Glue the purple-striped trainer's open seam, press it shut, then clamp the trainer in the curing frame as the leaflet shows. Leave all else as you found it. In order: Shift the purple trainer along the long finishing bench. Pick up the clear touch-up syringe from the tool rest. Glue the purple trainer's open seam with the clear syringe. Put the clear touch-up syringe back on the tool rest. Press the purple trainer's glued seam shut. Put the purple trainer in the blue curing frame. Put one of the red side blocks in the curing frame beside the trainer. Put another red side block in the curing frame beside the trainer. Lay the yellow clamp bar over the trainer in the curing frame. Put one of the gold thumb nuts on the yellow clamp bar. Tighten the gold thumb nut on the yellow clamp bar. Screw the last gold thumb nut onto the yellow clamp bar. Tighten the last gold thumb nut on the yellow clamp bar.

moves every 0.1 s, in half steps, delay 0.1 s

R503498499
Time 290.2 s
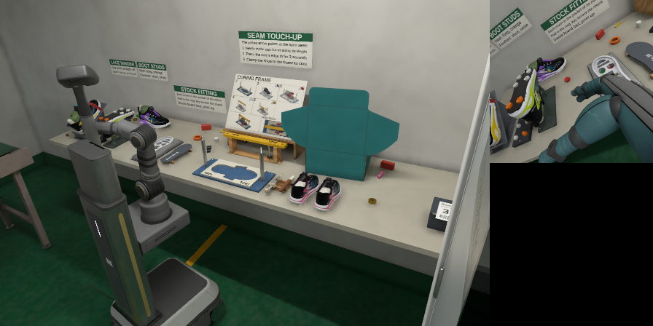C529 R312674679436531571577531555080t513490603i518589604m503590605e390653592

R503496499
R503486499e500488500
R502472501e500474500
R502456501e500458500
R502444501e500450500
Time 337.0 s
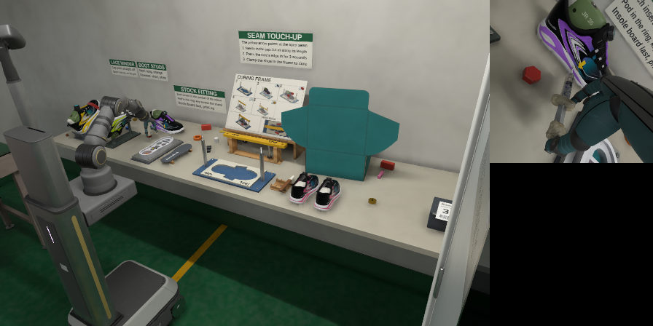C529 R351716749496600493551509585039t512503605i512573606m506536560e339640655

hold
hold
hold
R504496501
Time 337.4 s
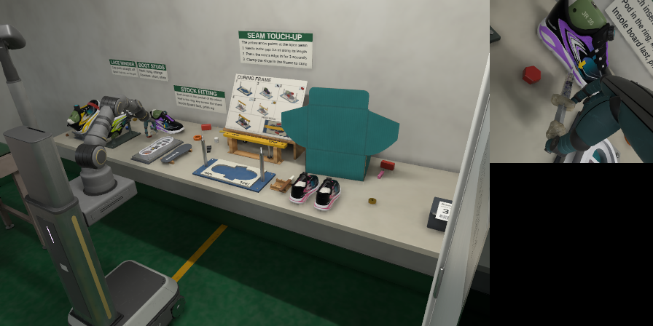C529 R351716749496600493551509585038t512503605i512573606m506536560e339640655

R506494502
R507494504
R505496503
Rt501503500
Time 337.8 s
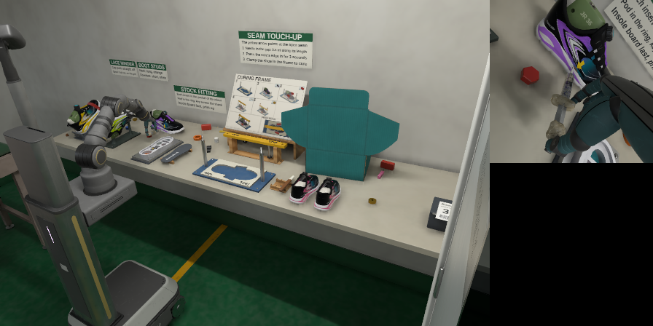C529 R352716750496600492551509585038t512503605i512573606m506536560e340640655

hold
hold
R503498499
hold
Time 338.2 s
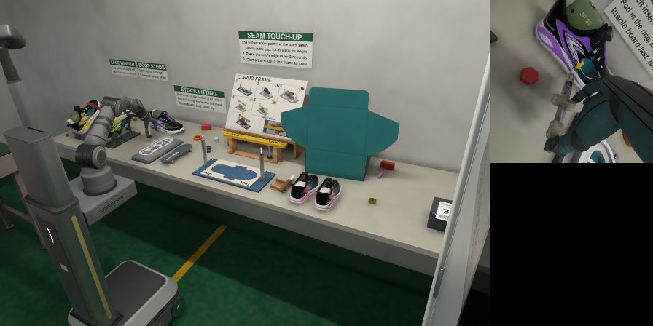C529 R352715750495600492551509585038t513504605i512573606m506536560e340640656

hold
R502500501
hold
hold
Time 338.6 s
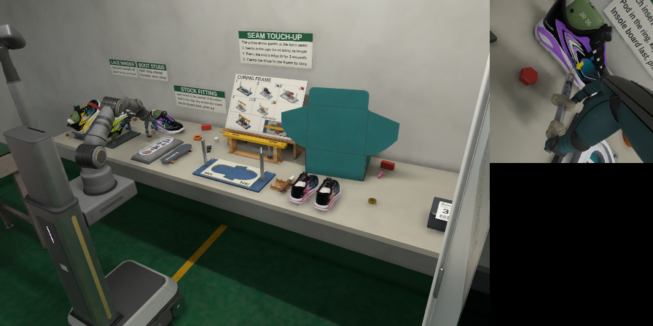C529 R352715750495600493551509585038t513504605i512573606m506536560e340640656

hold
hold
hold
hold
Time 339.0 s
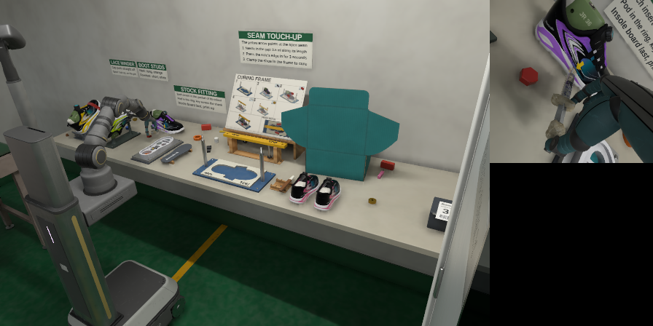C529 R352716750496600493551509585038t513503605i512572606m506536560e340641656

R501498498
hold
R499498497
R501498496
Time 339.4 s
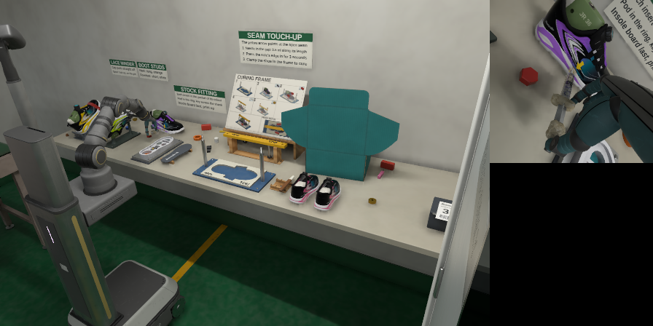C529 R352715750496600493551509585038t513503605i512572606m506536560e340640656

R500498493
R502500494
R503500495
hold
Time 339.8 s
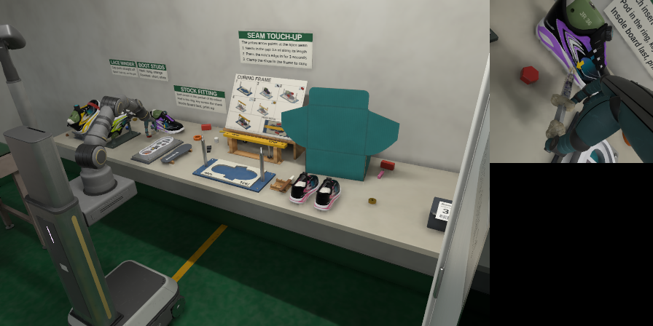C529 R352715749496600493551509585038t513503605i512572606m506536560e340640655

hold
hold
R502498501
R501498503
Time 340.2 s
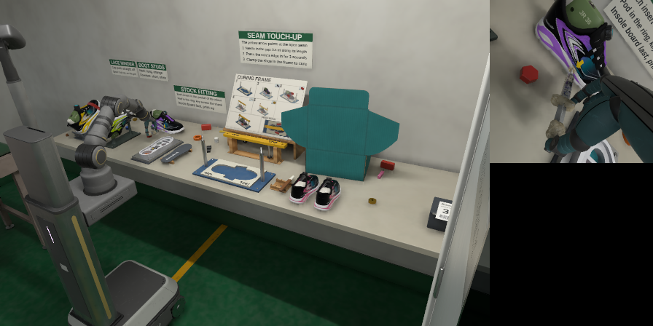C529 R352716749496600493551509585038t513503605i512572606m505536560e340640655

R502498504
R504498505
hold
hold
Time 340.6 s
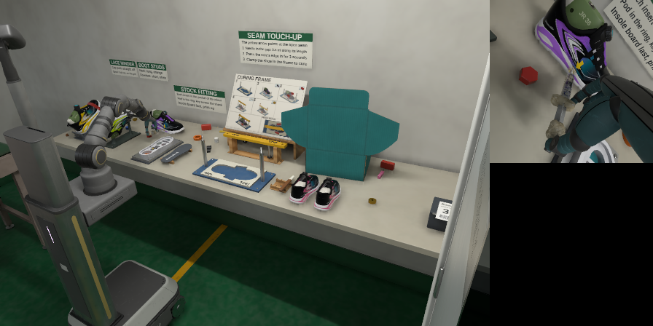C529 R352715750495600492551509585038t513503605i512572606m506536560e340640656

hold
hold
R501498498
R501500496
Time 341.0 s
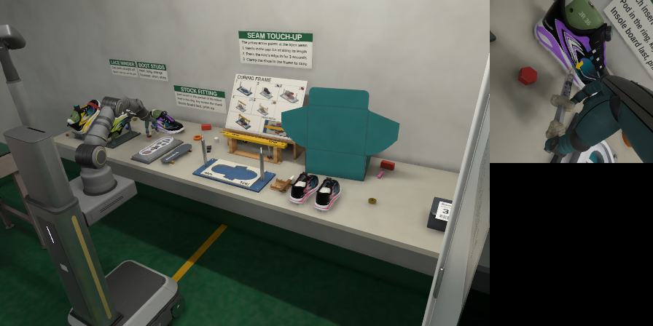C529 R353715750495600492551509585038t513503605i512572606m506536560e340640656

R499500494t499502500
R500500493i500499500
hold
R502498497
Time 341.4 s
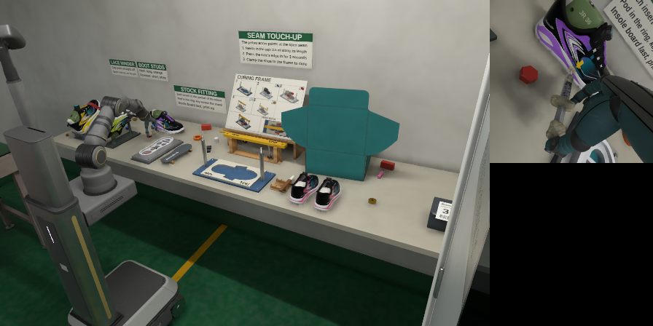C529 R352716749496600493551509585038t512503605i512572606m506536560e340640655

Rt500502500
hold
hold
R501494503t501502500
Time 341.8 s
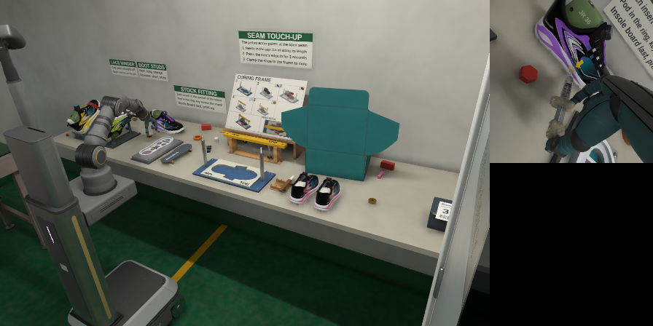C529 R353715749496600493551509585038t512504605i512572606m506536560e340640655

R498492506
R499492509
R500494507t500502500
hold
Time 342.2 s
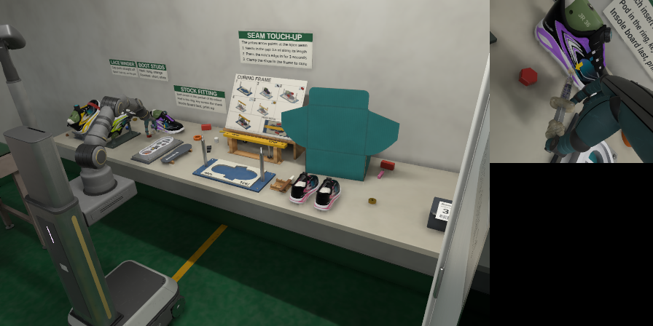C529 R352715750495600492551509585038t513503604i512572606m506536560e340640655

R503498502
hold
hold
hold
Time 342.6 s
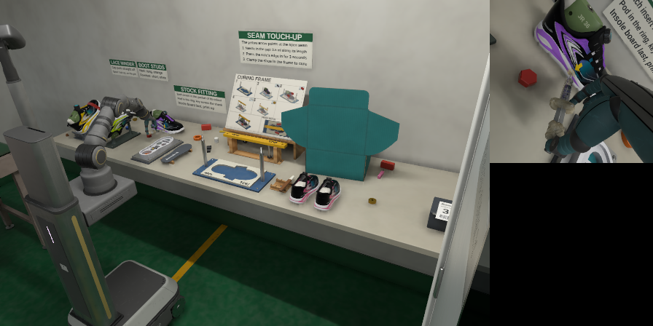C529 R352714751495600492551509585038t513503604i512571606m506536560e340641656

hold
hold
hold
hold
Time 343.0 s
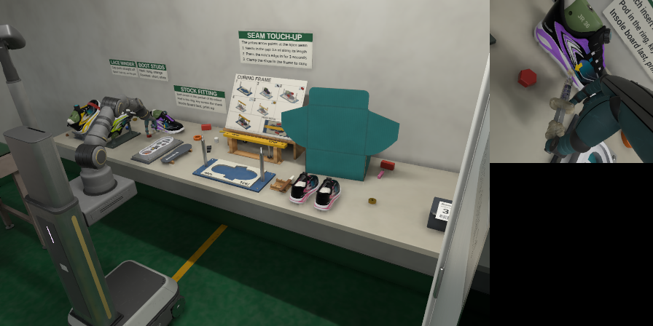C529 R352714751495600493551509585038t513503604i512571606m506536560e340641656

hold
R499500497
R498500496
R497498493
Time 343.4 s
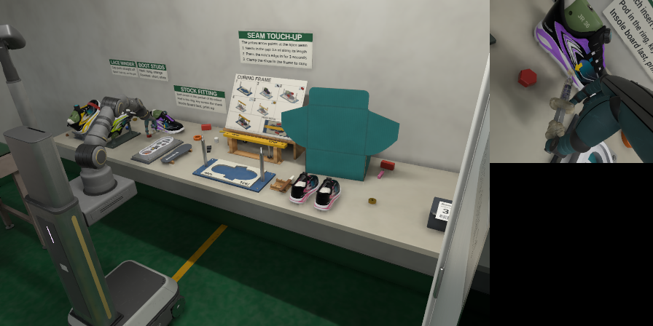C529 R352714751495600493551509585038t513503604i512571606m506536560e340641656

Rt500502500
hold
hold
R501500498i501498499
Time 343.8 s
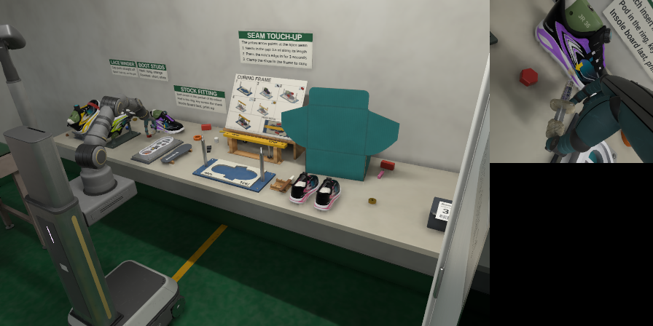C529 R352714750496600493551509585037t513504604i512572606m506536560e340640655

hold
Ri500498500
Rt500503500i500497500
R500498500
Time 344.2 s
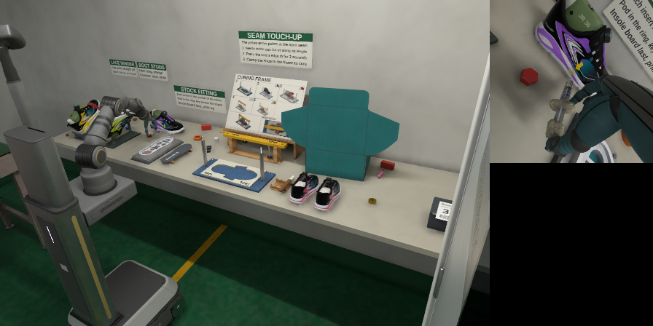C529 R352714750496600493551509585037t513504604i513571605m506536560e340640655

R498494499
R494492498
R492488502
R491486506
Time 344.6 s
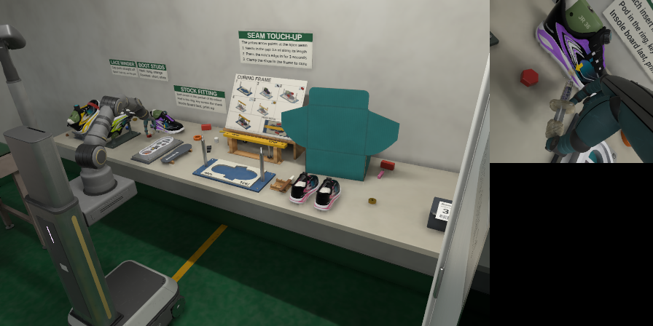C529 R351714750495600493551509585036t513505604i513571605m506536560e339639655

R494486508
R497488508
R498492506
hold
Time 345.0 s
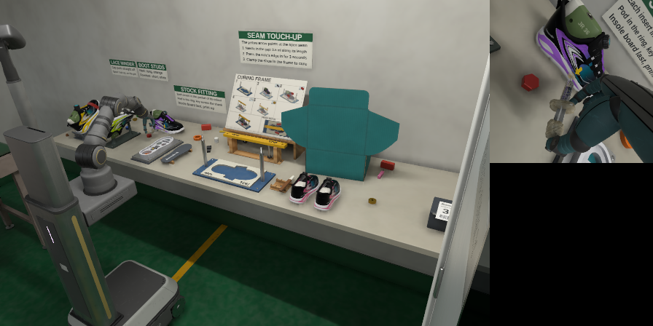C529 R350712751495600493551509585036t513505604i513571605m506536560e339640655

hold
hold
hold
hold
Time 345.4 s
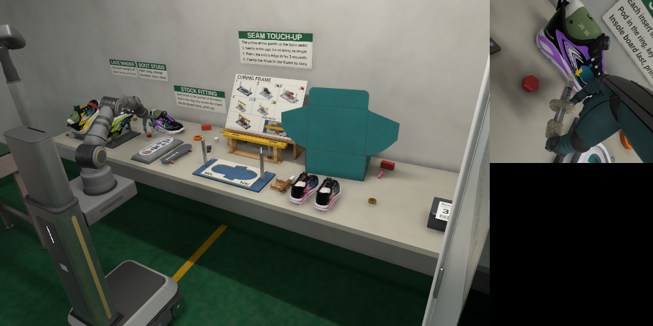C529 R350712751495600492551509585036t513505604i513571605m506536560e339640656

R502498501
R503496502
R502496504
R505498503
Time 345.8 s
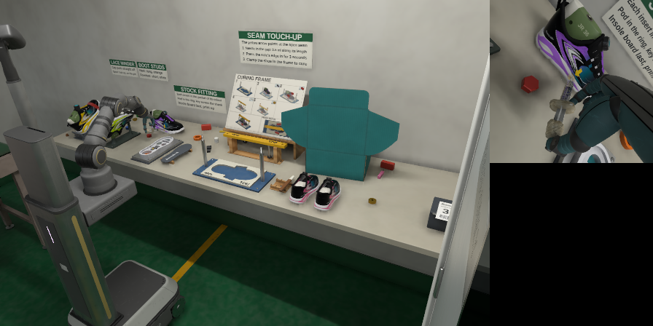C529 R350712752496600492551509585036t513505604i513571605m506536560e339640656

hold
hold
hold
R500498500
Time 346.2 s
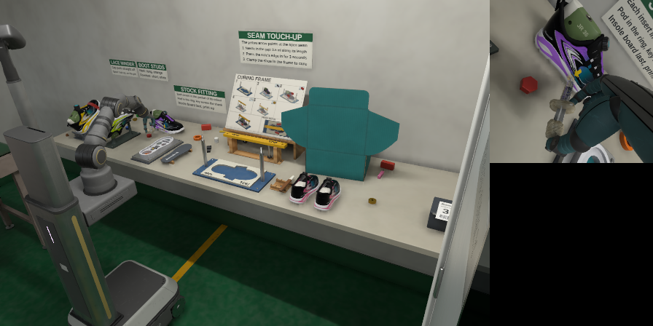C529 R350711752495600492551509585036t513505604i513571605m506536560e339641656

hold
hold
hold
R503498499
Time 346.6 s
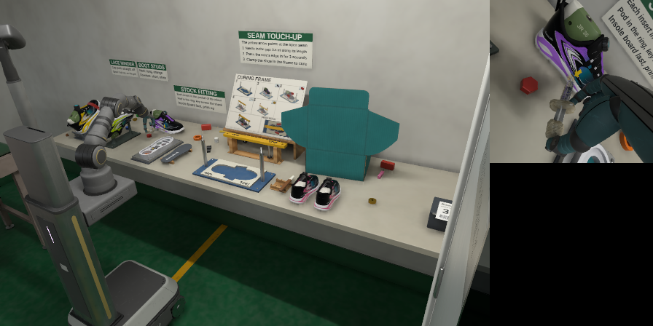C529 R350711752495600492551509585036t513505604i513571605m506536560e339641656

hold
hold
hold
R501500498
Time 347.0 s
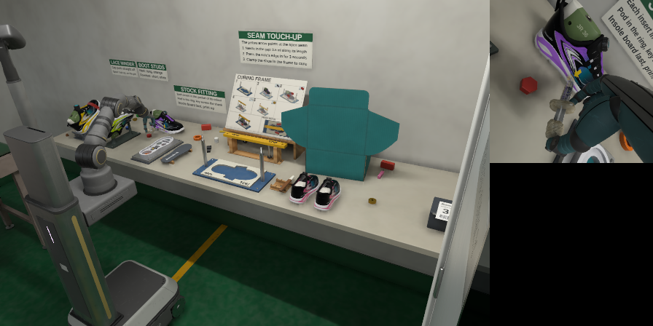C529 R350711752495600493551509585036t513505604i513571605m506536560e339641656

R499500497
R499500494
R500498493
R502498494
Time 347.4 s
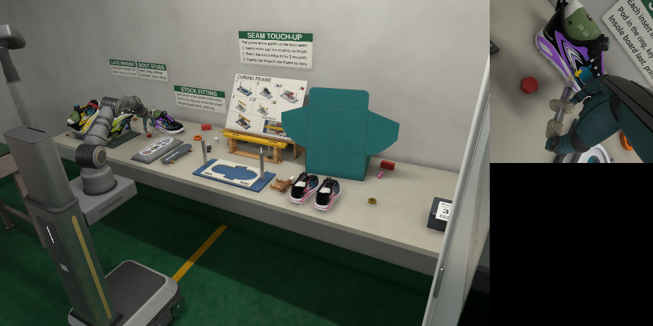C529 R350711752495600493551509585036t513505604i513571605m506536560e339641656

R503498495
hold
hold
hold
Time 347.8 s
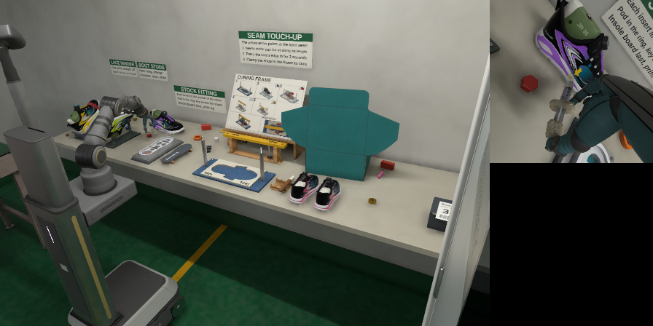C529 R350711751495600493551509585036t513505604i513571605m506536560e339640656

R502500501
R502500504
R503500507
hold
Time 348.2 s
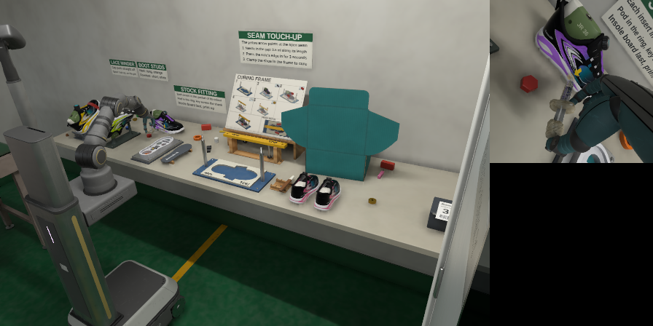C529 R350712752496600493551509585036t513505604i513571605m506536560e339640656

R502500504
hold
hold
hold
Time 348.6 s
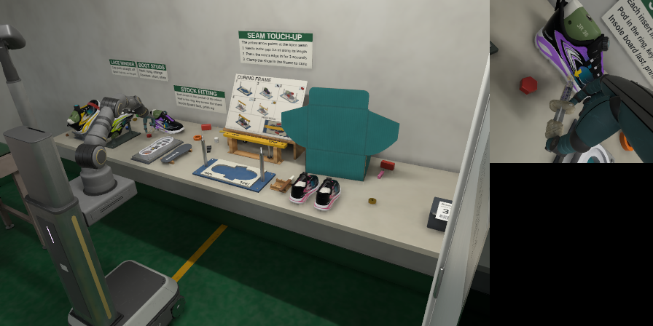C529 R350712752495600492551509585036t513504604i513570605m506536560e339641656

R501500498
R501500496
hold
R502498494
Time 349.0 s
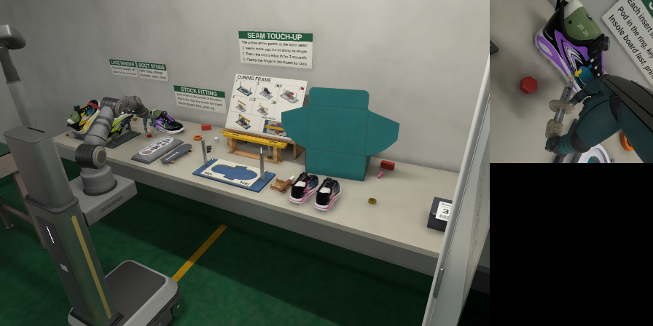C529 R350712752496600493551509585036t513504604i513570605m506536560e339641656

hold
R503498495
hold
hold
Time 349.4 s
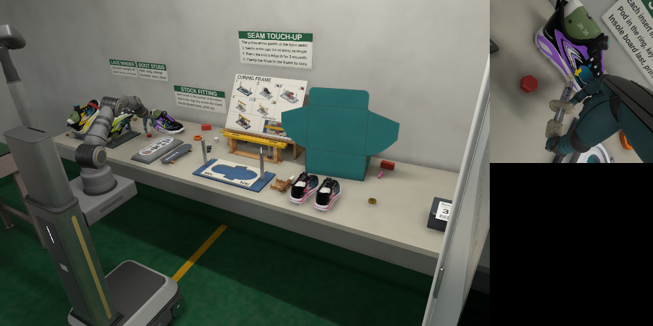C529 R350712752496600493551509585036t513504604i513570605m506536560e339640656

hold
hold
hold
R503500502
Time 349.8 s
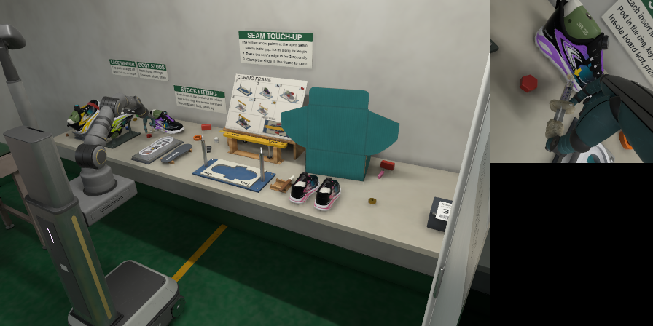C529 R351712752495600493551509585036t513504604i513570605m506536560e339640656

R505500503
R504500505
R503498502
hold
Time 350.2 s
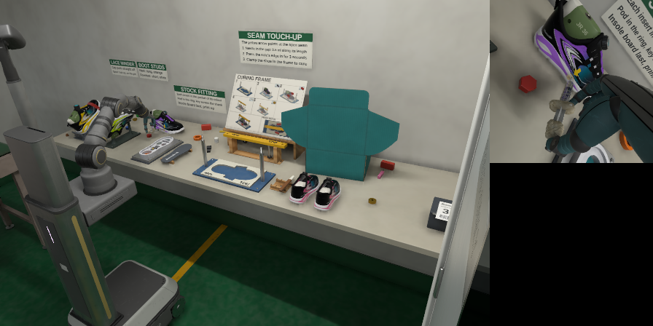C529 R351712752495600492551509585036t513504604i513570605m506536560e339641656

hold
hold
hold
R499500497t501503500
